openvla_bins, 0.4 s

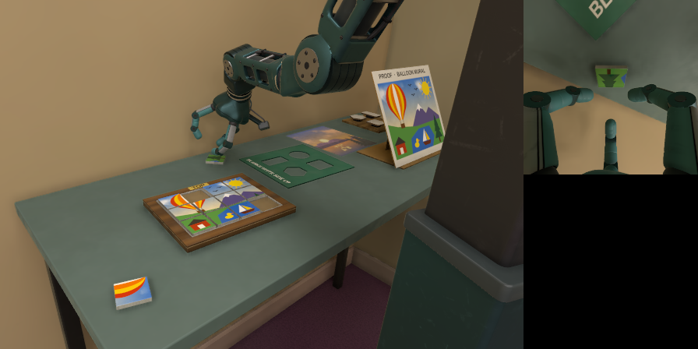R -133 -78 955, -53 75 39, -48 11 -87, 56, tips 0 -37 142, 31 18 142, -32 18 142. Base. Camera 376, 4 -91 -42

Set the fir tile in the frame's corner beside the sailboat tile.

127 139 133 128 128 128 97 128 128 128 128 128 128 128 128 128 128 128 128
